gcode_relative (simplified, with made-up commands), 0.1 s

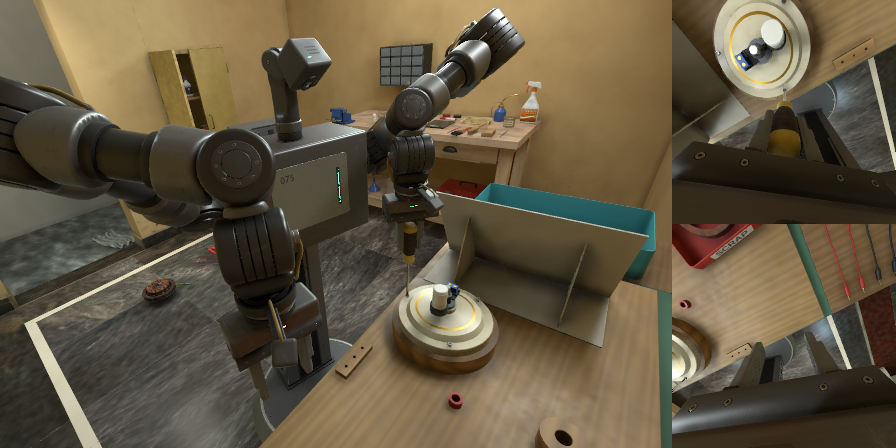R 490 -271 247, 1 0 -100, 0 -100 0, 56. L 348 113 230, 0 2 -100, -47 -88 -1, 29. Base. Camera 783 -356 634, -74 47 -48, 57 82 -7

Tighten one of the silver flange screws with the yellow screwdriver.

T2 G91 G1 X0.5 Y0.4 Z0.0 A-0.5 B-0.2 C-12.3 S0.0
